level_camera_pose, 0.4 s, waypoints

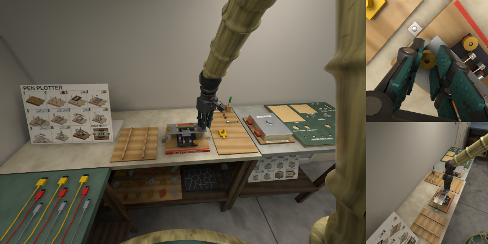R 105 440 532, -1 100 0, -84 -1 -55, 20. Base. Head -3 39. Camera 550, 0 63 78, 100 0 0
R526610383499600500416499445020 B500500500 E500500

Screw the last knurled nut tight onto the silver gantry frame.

R526610383500600500407500463000 E502503
